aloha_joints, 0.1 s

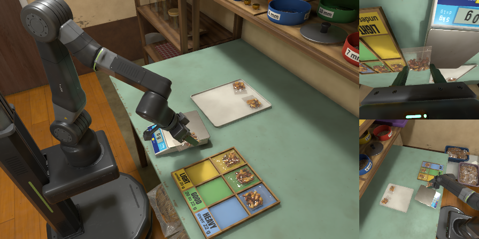R joints 39 18 98 32 41 -60, 440 -278 88, 56 0 -83, -1 100 0, 57. Torso joints 302. Base. Camera 161 -865 781, 28 68 -68, 90 -42 -5
[0.682, 0.315, 1.707, 0.567, 0.721, -1.043, 0.52, 0.302, 0.000, 0.000, 0.000]

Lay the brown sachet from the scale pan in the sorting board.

[0.780, 0.398, 1.592, 0.586, 0.796, -1.126, 0.49, 0.302, 0.000, 0.000, 0.000]
